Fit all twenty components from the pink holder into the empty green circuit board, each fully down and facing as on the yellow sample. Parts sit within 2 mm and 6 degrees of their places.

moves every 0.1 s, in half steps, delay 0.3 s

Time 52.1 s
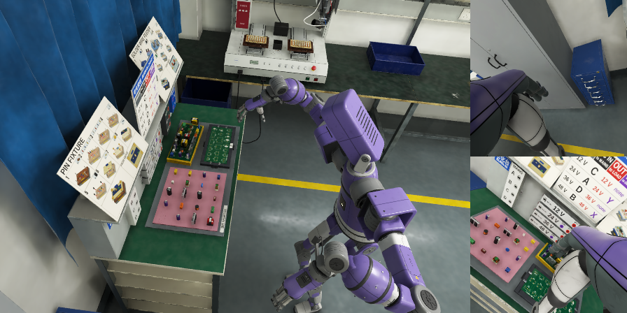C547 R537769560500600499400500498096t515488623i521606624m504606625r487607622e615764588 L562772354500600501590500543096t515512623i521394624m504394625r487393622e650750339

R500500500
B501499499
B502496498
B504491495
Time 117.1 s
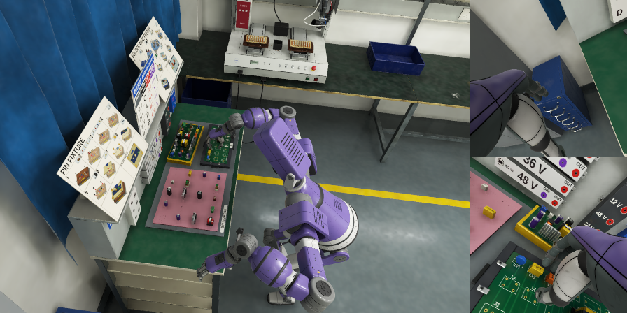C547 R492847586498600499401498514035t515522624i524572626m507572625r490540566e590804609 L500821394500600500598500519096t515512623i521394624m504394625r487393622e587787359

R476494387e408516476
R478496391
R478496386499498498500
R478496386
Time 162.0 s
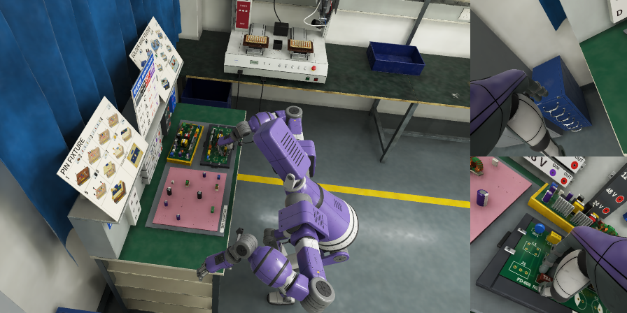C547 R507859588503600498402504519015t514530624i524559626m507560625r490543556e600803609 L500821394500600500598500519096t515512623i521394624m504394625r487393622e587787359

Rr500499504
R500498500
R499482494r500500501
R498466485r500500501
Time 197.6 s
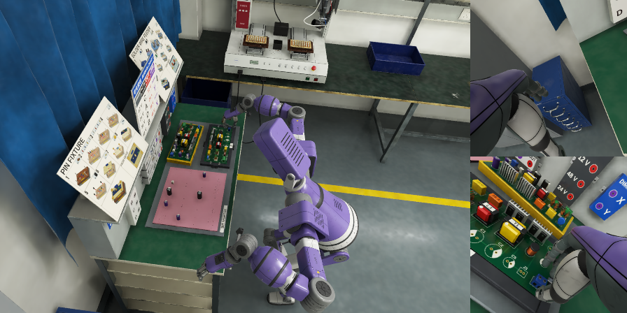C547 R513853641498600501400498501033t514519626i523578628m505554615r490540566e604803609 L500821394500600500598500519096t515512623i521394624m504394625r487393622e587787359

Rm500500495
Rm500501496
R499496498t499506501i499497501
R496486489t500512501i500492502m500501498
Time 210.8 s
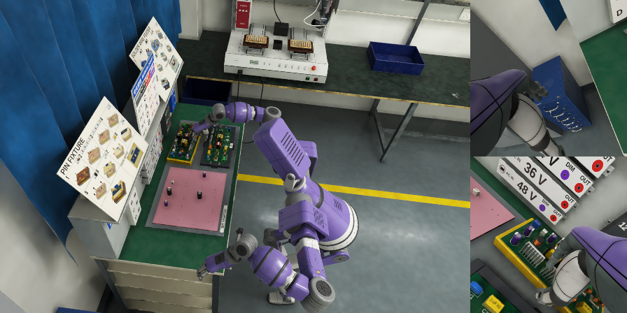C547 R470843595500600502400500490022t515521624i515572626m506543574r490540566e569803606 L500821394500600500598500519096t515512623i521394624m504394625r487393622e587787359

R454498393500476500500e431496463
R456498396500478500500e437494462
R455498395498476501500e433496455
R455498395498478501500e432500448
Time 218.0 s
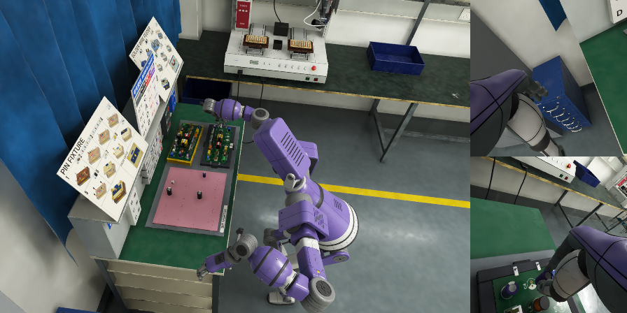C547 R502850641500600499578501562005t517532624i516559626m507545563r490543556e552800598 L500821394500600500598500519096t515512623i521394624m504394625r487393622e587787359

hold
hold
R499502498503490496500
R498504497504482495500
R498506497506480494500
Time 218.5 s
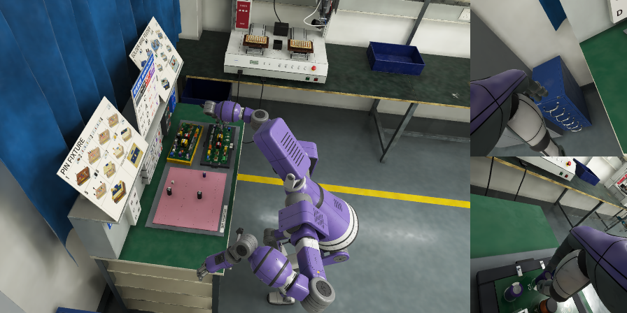C547 R502854641500600500578500562005t517532624i516559626m507545563r490543556e552802598 L500821394500600500598500519096t515512623i521394624m504394625r487393622e587787359

R499506498506482494500t499515496
R499506498
R500508500500496500500
R500510500
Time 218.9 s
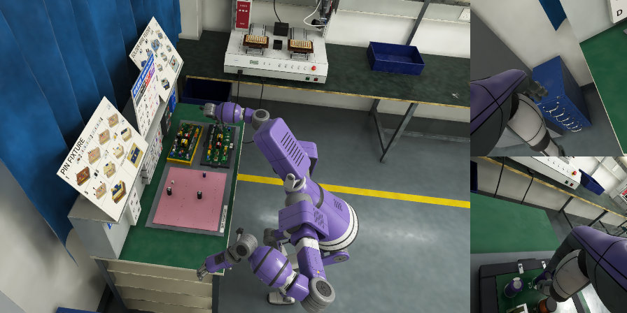C547 R502854641503600503572496570005t517532624i516559626m507545563r490543556e554803599 L500821394500600500598500519096t515512623i521394624m504394625r487393622e587787359

R500510500
R500508500
hold
R500502500
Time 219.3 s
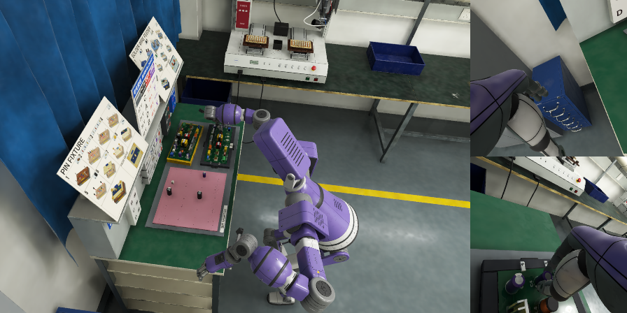C547 R502856641503600504568494573005t516532624i516559626m507545563r490543556e555803600 L500821394500600500598500519096t515512623i521394624m504394625r487393622e587787359

hold
Rt499512496i502486495
Rt500504499i501495499
Rt500499500i500501500
Rt500499500i500501500
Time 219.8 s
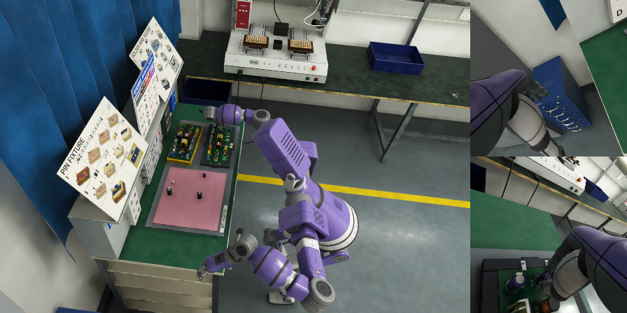C547 R502857641503600504568494573005t516532624i516559626m507545563r490543556e555804600 L500821394500600500598500519096t515512623i521394624m504394625r487393622e587787359

Rt500498500i500501499
Rt500497500i500502500
Rt500494500i499507500m500500502r500499501
Ri499508500m500499505r500499505
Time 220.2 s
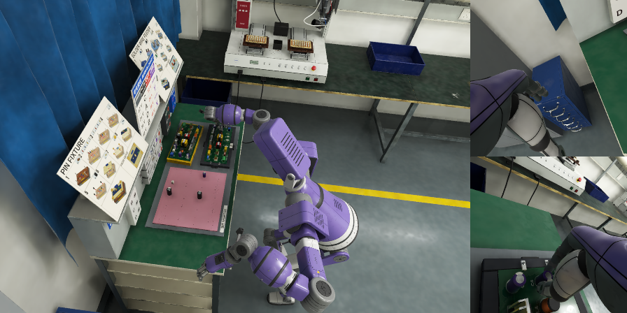C547 R502857641503600504568495573008t516530624i515561626m507545563r490543556e555804600 L500821394500600500598500519096t515512623i521394624m504394625r487393622e587787359

Rt499497500m500499504r500499505
Ri500502500m500498505r500499505
R500496500m500498504r500499505
R499480498m500499504r500499504
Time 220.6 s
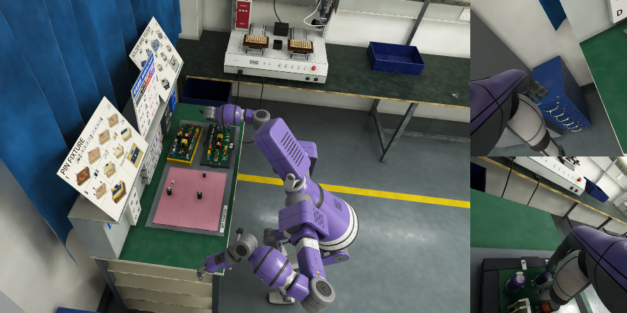C547 R502857641503600504568494573016t516525624i515568626m507544566r490542559e555804600 L500821394500600500598500519096t515512623i521394624m504394625r487393622e587787359

R497460495500498500500r500499503
R485448477500490500500m500500502
R471446452500482500500m499501502
R455460427500470500500
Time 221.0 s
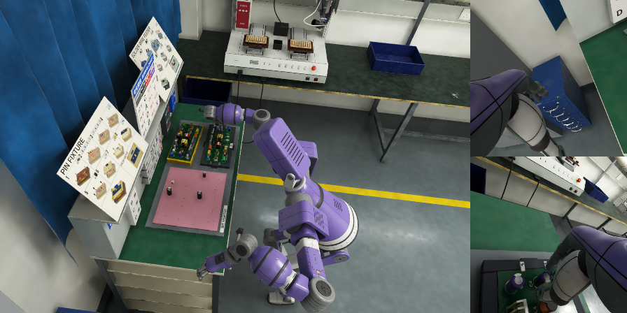C547 R502854640503600504568494573017t515524624i515570626m507542571r490541565e555803600 L500821394500600500598500519096t515512623i521394624m504394625r487393622e587787359

R445480414500460500500e492486493
R441492407498452501500m500501501e486488492
R442496404497448499500e485492490
R447498413497446499500e486498492
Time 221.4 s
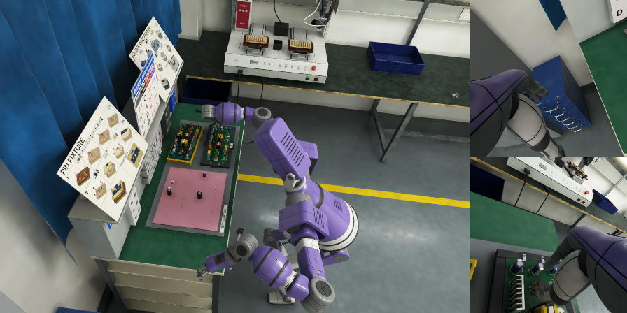C547 R494845629502600505555494584017t515524624i515570626m506543573r490540566e555800599 L500821394500600500598500519096t515512623i521394624m504394625r487393622e587787359

R447500417498444501500e489496492
R449500421498442501500
R454498425497442499500
R457500430497442499500
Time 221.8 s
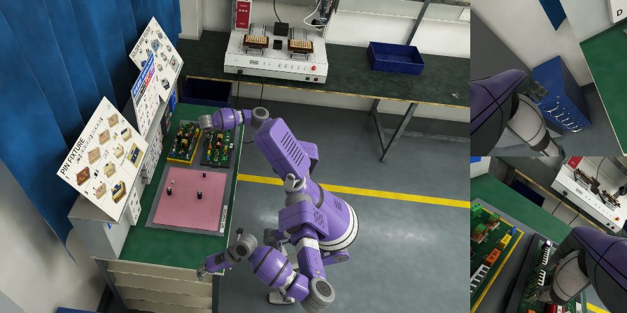C547 R482844610501600505519495598017t515524624i515570626m506543574r490540566e552798597 L500821394500600500598500519096t515512623i521394624m504394625r487393622e587787359

R457500430497442499500
R457500432497442499500
R457500430497442502500e493496495
R457500430497442502500e492492493
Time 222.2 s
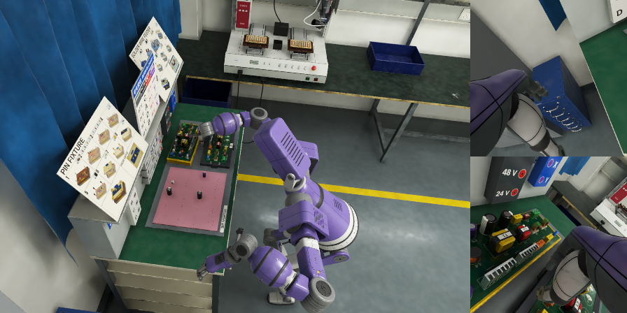C547 R472844594499600504476496597017t515524624i515570626m506543574r490540566e549797596 L500821394500600500598500519096t515512623i521394624m504394625r487393622e587787359

R457498430497442499500
R455498427499442498500
R451500420499442498500
R445500414497444499500
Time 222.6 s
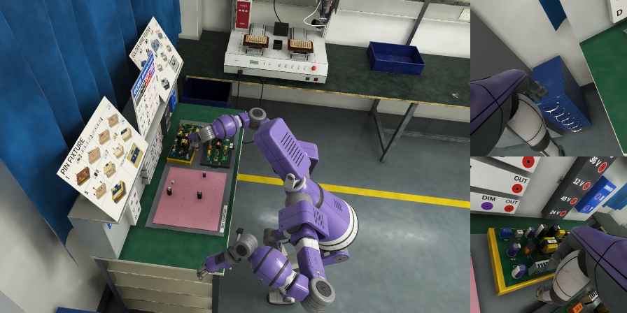C547 R463844579499600502438498578017t515524624i515570626m506543574r490540566e547797594 L500821394500600500598500519096t515512623i521394624m504394625r487393622e587787359

R442498409498446501500e458496462
R441502407498450501500
R442508409498454501500
R449526421499462498500
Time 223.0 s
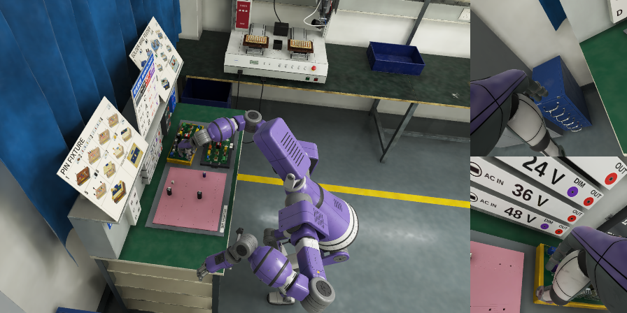C547 R452843561500600501411499546017t515524624i515570626m506543574r490540566e541797589 L500821394500600500598500519096t515512623i521394624m504394625r487393622e587787359

R458540437500472500500
R478546464498486501500
R492544486498494501500
R497526499
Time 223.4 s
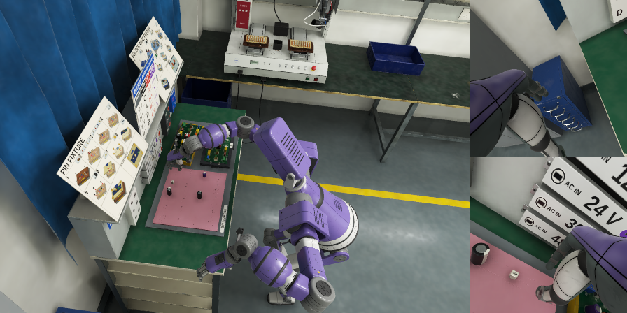C547 R441847543501600501401501516017t515524624i515570626m506543574r490540566e531798579 L500821394500600500598500519096t515512623i521394624m504394625r487393622e587787359

hold
hold
hold
hold
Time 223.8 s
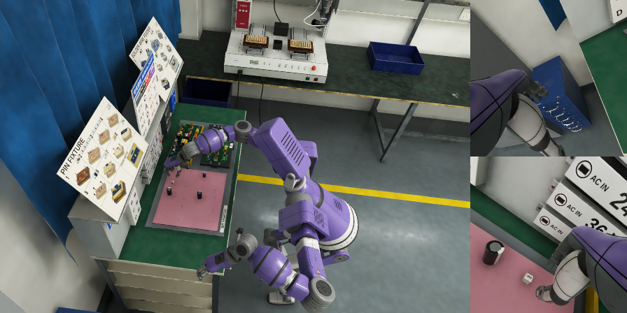C547 R439854540500600500401500511017t515524624i515570626m506543574r490540566e529803575 L500821394500600500598500519096t515512623i521394624m504394625r487393622e587787359

hold
hold
R501500502
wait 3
R499518487t500505500i500493500
R499534473e489508485
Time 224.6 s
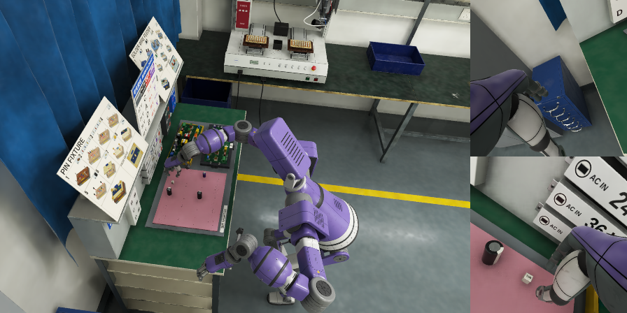C547 R439854540500600500401500511017t515524624i515570626m506543574r490540566e529803575 L500821394500600500598500519096t515512623i521394624m504394625r487393622e587787359

R498538476i500493499
R498528485t500504500i501493499
R501516493t500504500i501494500
R499504498t500504500
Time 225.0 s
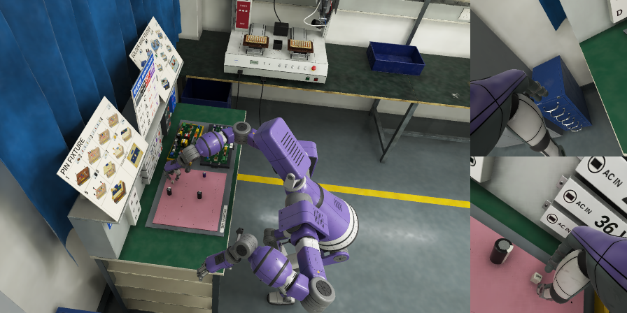C547 R439859537500600500401500511010t515529624i515564626m506543574r490540566e528804574 L500821394500600500598500519096t515512623i521394624m504394625r487393622e587787359

Rt500504500i500496500
R500500500500498500500t500504500i501494500
Rt500501499i500498499
R500500500500500500500t500507498i501492497m500500499r500500499
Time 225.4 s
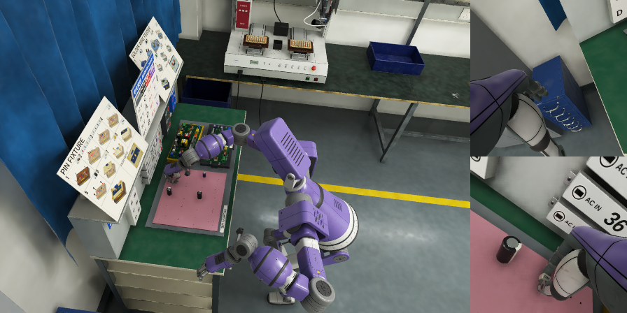C547 R438861535500600500401500511003t515533624i516558626m506543574r490540566e527806573 L500821394500600500598500519096t515512623i521394624m504394625r487393622e587787359

Rt501513496i502486494m500500497r500500497
R500498500t502517494i503483493
R500486500m500500497r500500497
R502470503i503482493m500500497r500500497
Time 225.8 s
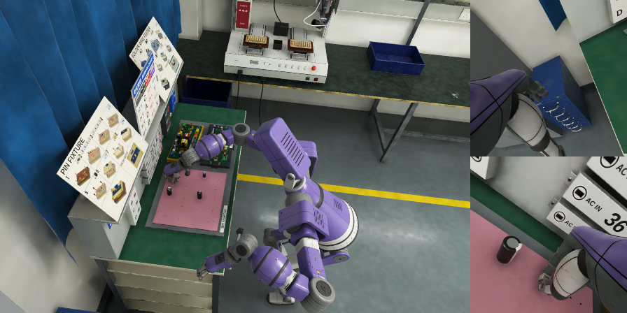C547 R438861535500600500401500511001t515534624i516556626m506544574r490540565e527806573 L500821394500600500598500519096t515512623i521394624m504394625r487393622e587787359

R510450513m500500497
R522442527m500500497r500500497
R541448553
R556464576t502516495i503483493m500500497r500501497e557476569
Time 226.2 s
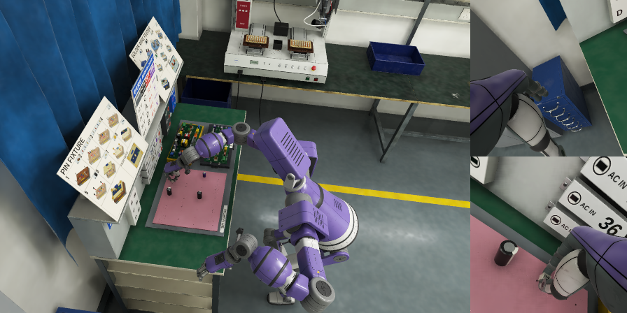C547 R439857536500600500401500511000t515535624i516556626m506544570r490540561e527804573 L500821394500600500598500519096t515512623i521394624m504394625r487393622e587787359

R565480587
R570490592m500500497r500501498
R570498589
R570500592m500501498r500501499
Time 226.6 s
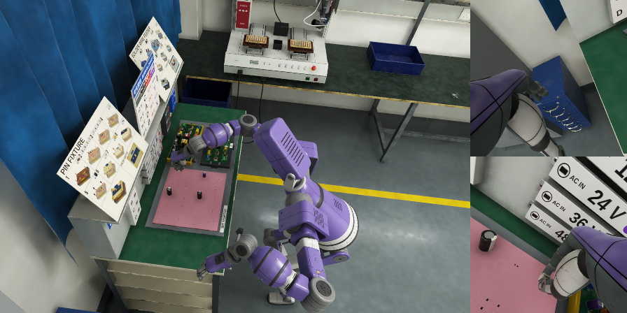C547 R448847548499600500401499511000t515535624i516555626m506544566r490541558e535800583 L500821394500600500598500519096t515512623i521394624m504394625r487393622e587787359

R570498592
R570498592
R570498592
R570500592
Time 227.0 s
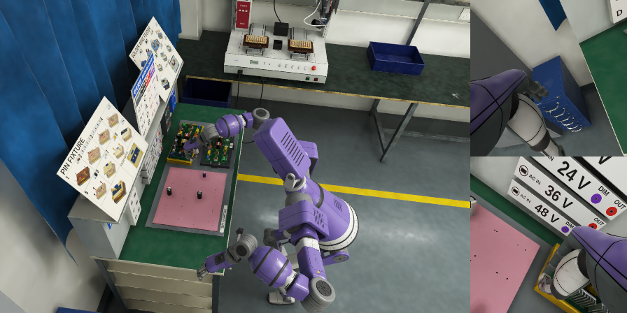C547 R463847568499600500401499511000t515535624i516555626m506545564r490542556e553800598 L500821394500600501598500519096t515512623i521394624m504394625r487393622e587787359

R569500590
R568498593
R568496593
R571498593
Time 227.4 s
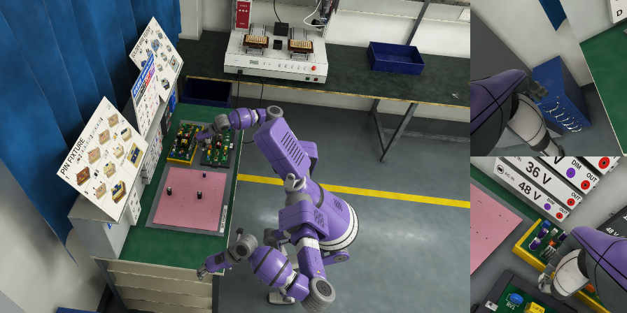C547 R478846587499600500401500511000t515535624i516555626m506545564r490542556e572802606 L500821394500600500598500519096t515512623i521394624m504394625r487393622e587787359

R569498590
R570498592e564506501
R569500590e558512497 Le497506499
R568506588
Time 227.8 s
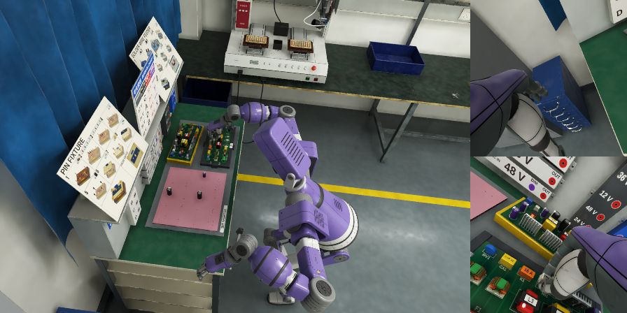C547 R493846607500600500401500511000t515535624i516555626m506545564r490542556e589803609 L500821394500600500598500519096t515512623i521394624m504394625r487393622e587787359

R557522578500502500500
R547540563
R529546539
R513542516
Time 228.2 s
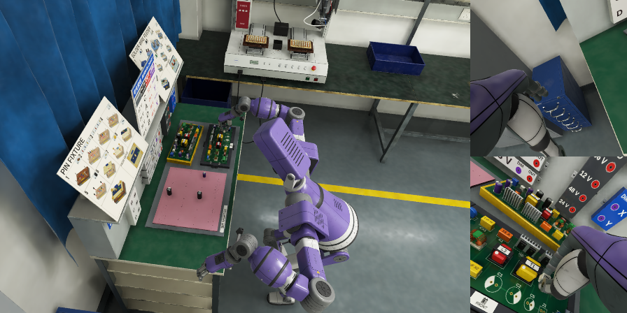C547 R507846626499600500401499511000t515535624i516555626m506545564r490542556e602804609 L500821394500600500598500519096t515512623i521394624m504394625r487393622e587787358

R502526503
R500510500
hold
hold
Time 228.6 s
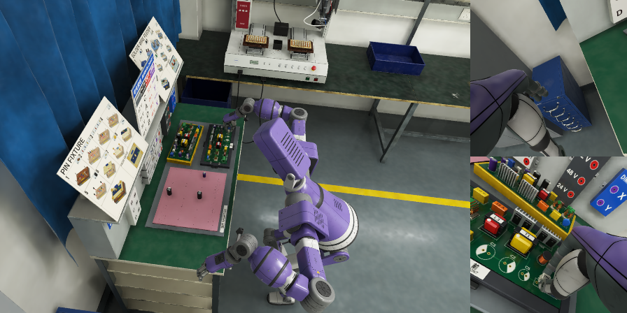C547 R512855633500600500401500511000t515535624i516555626m506545564r490542556e607805608 L500821394500600500598500519096t515512623i521394624m504394625r487393622e587787358

R498504501501504497500
R498508501500508496500
R498510501500506496500
R500508500
